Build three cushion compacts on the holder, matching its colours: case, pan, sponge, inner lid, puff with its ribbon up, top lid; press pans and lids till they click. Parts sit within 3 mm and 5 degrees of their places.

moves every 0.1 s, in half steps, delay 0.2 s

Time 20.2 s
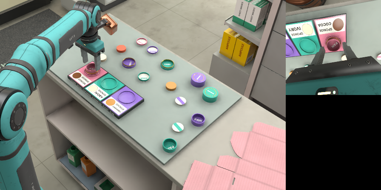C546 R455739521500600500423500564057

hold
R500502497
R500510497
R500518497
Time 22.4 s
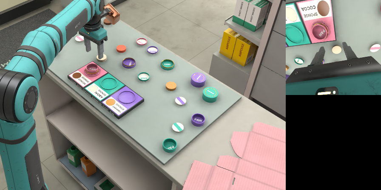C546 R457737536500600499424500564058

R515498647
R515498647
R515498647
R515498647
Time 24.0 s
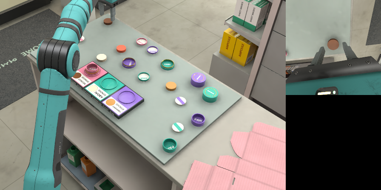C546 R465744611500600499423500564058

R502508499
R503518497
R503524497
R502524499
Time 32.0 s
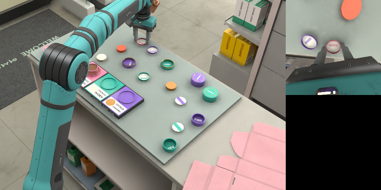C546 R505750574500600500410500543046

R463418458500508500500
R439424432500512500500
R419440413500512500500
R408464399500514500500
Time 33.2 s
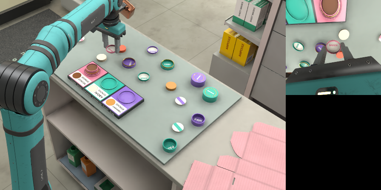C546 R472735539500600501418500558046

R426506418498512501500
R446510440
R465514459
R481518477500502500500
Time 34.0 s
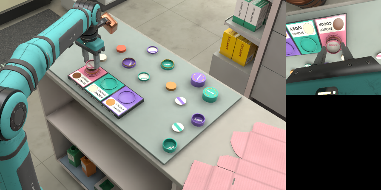C546 R455739521500600500423500564046

R500498497
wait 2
R500500497
R500504497
R502506499
R502506499
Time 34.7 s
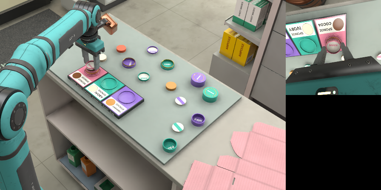C546 R455739521500600500423500564046

R500504500
R499504498500500500510
hold
hold
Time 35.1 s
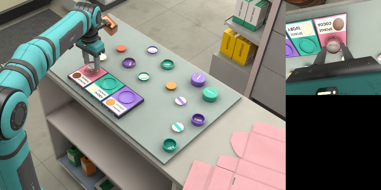C546 R456740521500600500423500564046

R500498497
R500496497
R500484497
R500474497
R500474497
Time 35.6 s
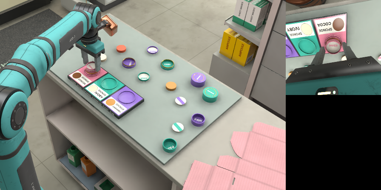C546 R455741521500600500423500564056

hold
hold
hold
R500496497500500500479
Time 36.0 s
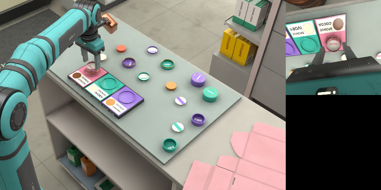C546 R455738521500600500423500564056

hold
hold
hold
R499500498
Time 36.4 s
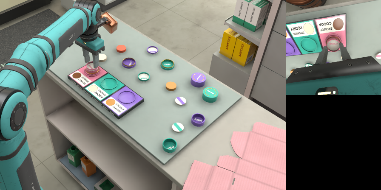C546 R455738521500600500423500564035

R499506498
R499514498
R500520497
R500524497
R500526497
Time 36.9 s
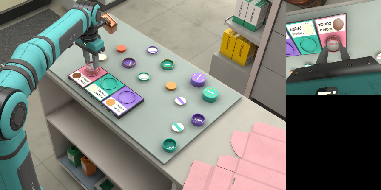C546 R455739521500600500423501564035

R500532497
hold
hold
hold
R500510497
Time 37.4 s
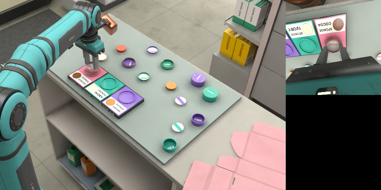C546 R455740521500600501423500564035

R500488500
R496478508
R492470522
R480470548500504500500
R469480578500506500523
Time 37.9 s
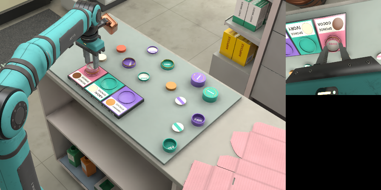C546 R455739522500600500423500564035

R461490606500510500500
R457496622500510500500
R454498626500510500500
R453498630503510500500
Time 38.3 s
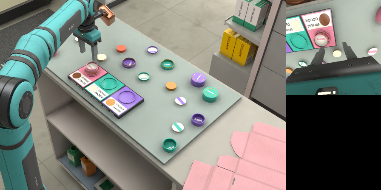C546 R452736532500600499425501566058

R452500630503512500500
R454502631503512500500
R454508627501512501500
R456518619500510500500
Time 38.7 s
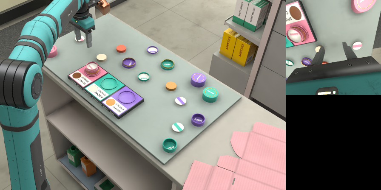C546 R444736555501600500430501571058

R463530600500510500500
R471540576500510500500
R483542546
R490538523
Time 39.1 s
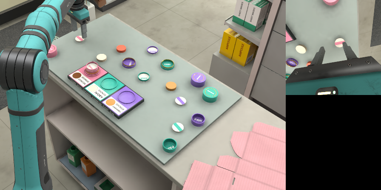C546 R437739573501600499434501575058

R496524507502502501500
hold
hold
hold
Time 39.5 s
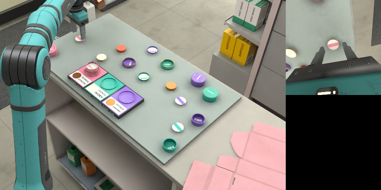C546 R436745578500600499436501577058

hold
R503508497500496500500
R503520497500494500500
R503526497
R500524497
R500514497
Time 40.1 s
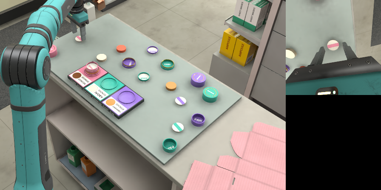C546 R436747578500600500435500576058

hold
R500502497
hold
R500498497500500500477
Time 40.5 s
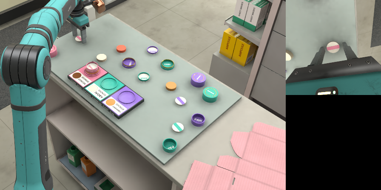C546 R436750578500600500434500575058

hold
hold
hold
R500486497
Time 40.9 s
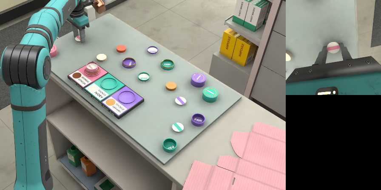C546 R436750578500600500434500575039

R501468496
R505442486
R511418467501498498497
R522410439501498498496
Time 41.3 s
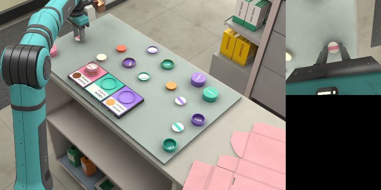C546 R436749577500600499434501575036

R531420407500496500509
R541442382500496500500
R547466367
R549482360500496500500
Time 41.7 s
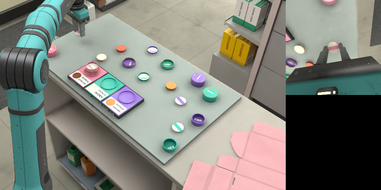C546 R438737570501600500433500574035

R548492359
R549496359500496500500
R547498360500496500500
R544500369
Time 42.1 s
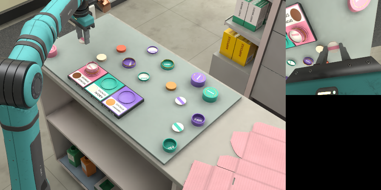C546 R446733550500600500432500573036

R540502383500496500500
R531508408
R522512435
R514516460
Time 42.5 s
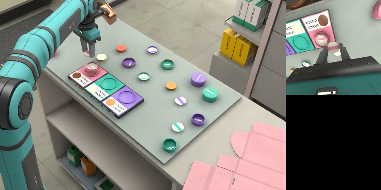C546 R453733530500600500430500572036

R507518479
R503516491
hold
hold
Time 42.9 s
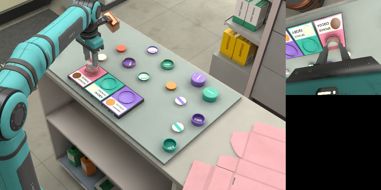C546 R455736522500600500430500571036

hold
R500498497
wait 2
R500500497
R499504496
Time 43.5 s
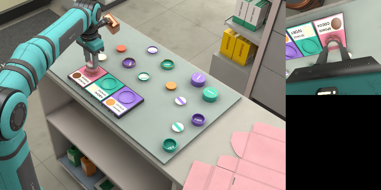C546 R456737521500600500430500571036

R499506496
R497508497
R499506499
R499504499500500500514
hold
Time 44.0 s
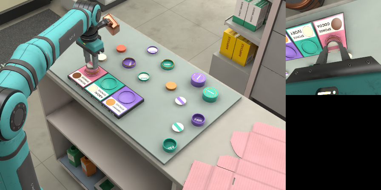C546 R455739521500600500430500571036

R500498497
hold
hold
hold
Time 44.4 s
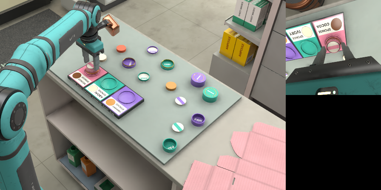C546 R455739521500600500430500571050

R494482503
R482468510
R452464529500498500500
R420472550500496500526
R393484568500494500500
R380492578500494500500
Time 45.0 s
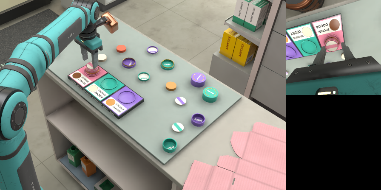C546 R453736523500600500430500571050

R373496579500492500500
R371498580
R372500580501492501500
R374504579501494501500
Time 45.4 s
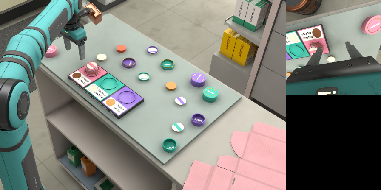C546 R436734534501600500427501569076

R386512571501494501500
R404520561501494501500
R433528542
R460528524
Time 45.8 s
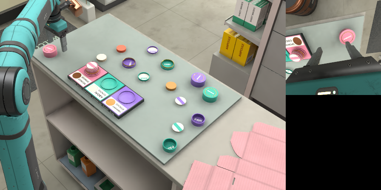C546 R419735545501600500425501566076

R481522508
hold
hold
hold
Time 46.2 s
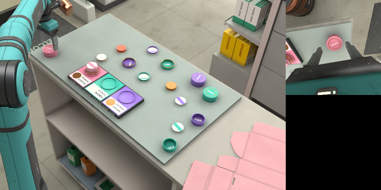C546 R408740552501600500424501565076

hold
R500510500
R498522501
R498532501
R497530500
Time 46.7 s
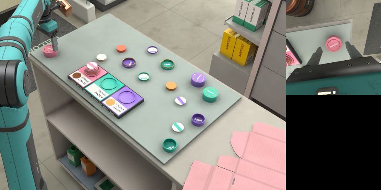C546 R408741552500600500424500565076

R499520498
hold
R500502497
hold
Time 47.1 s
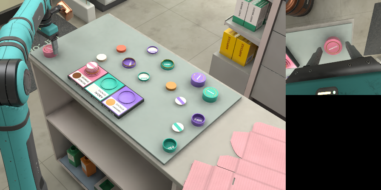C546 R407746553500600500424500565076

R500498497500500500475
hold
hold
hold
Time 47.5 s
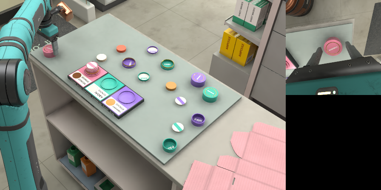C546 R407746553500600500424500565076

R500488497
R500470497500500500494
R511444491
R526418481
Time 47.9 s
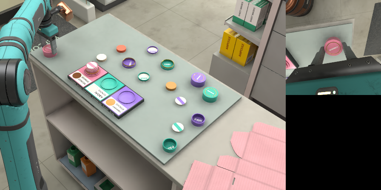C546 R407746553500600500424500565056

R550410466
R575416447
R598440433
R611464424
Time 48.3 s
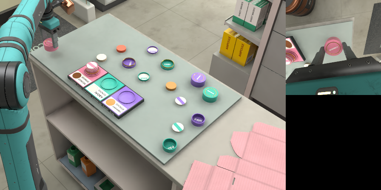C546 R412735550500600500424500565056

R619480421
R620490419
R620496419
R619498418
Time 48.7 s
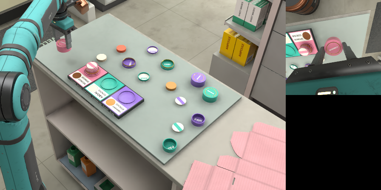C546 R428729539500600500424500565056

R611500424
R598502433
R578508447
R554512462
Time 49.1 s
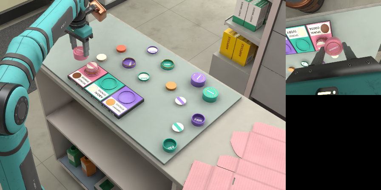C546 R447729527500600500424500565056

R532516476
R515518487
R505516493
hold
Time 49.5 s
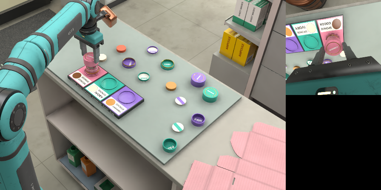C546 R455731522500600500424500565056

hold
hold
hold
R499504498
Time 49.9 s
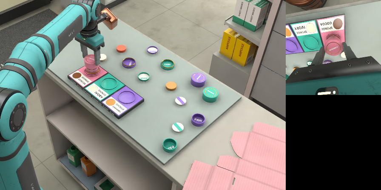C546 R455733521500600500424500565056

R499514498
R499524498
R499532498
R500528497
R500524497
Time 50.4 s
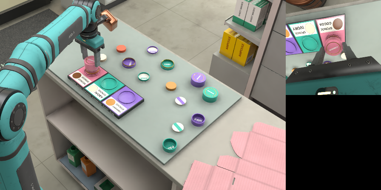C546 R455735521500600500424500565056

R500514497
R500508497500500500510
hold
hold
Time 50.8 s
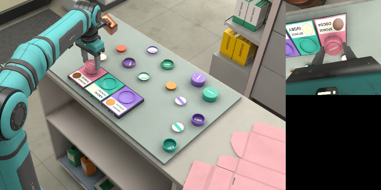C546 R455739521500600500424500565056

hold
R499496498
R499482498
R499470498
R500470497
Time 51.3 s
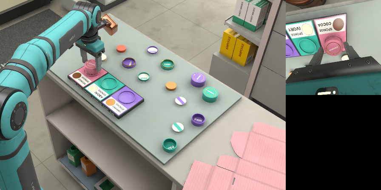C546 R455740521500600500424500565066

hold
R502490499
hold
R502496499500500500474
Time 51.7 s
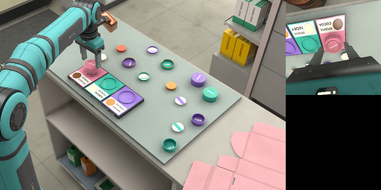C546 R455736521500600500424500565066

hold
hold
hold
R500500497
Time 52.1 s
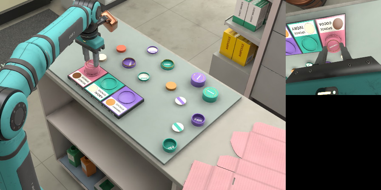C546 R456736521500600500424500565040

R499506498
R499514498
R499520498
R500524497
R500524497
R500530497
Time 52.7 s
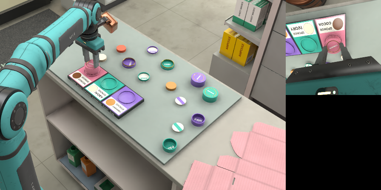C546 R455738521500600500424500565040

R500530497
hold
hold
R500530497
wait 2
R500508497
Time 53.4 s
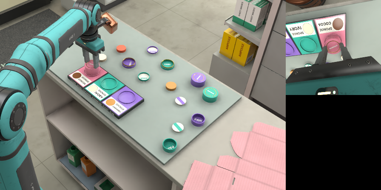C546 R455738521500600500424500565040

R502488499
R510476502
R523470509
R551472520
R581480534502500499536
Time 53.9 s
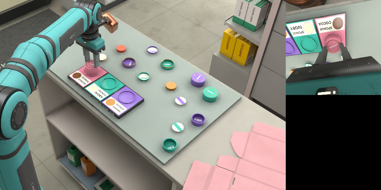C546 R456737522500600499424500565040

R607490546
R623496553
R626506553
R622516551
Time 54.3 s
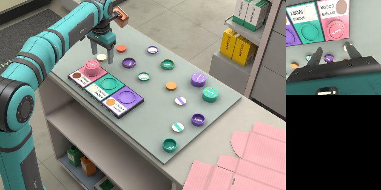C546 R466734526500600500424500565074

R603530544
R581542534
R549544521
R527540511
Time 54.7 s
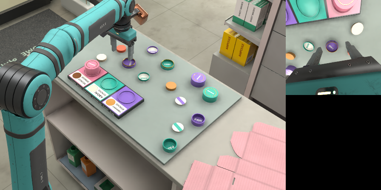C546 R485736535500600500424500565076

R511526504
hold
hold
hold
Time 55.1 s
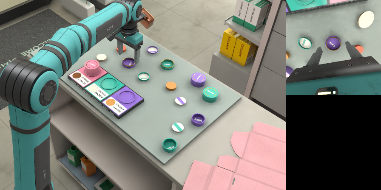C546 R491743538500600500424500565076

hold
R500512497
R500524497
R500532497
R500532497
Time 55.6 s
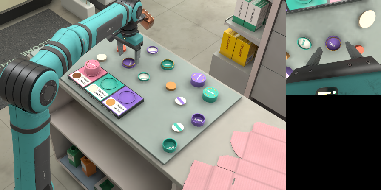C546 R491744538501600500424500565076

hold
R500510497
hold
hold
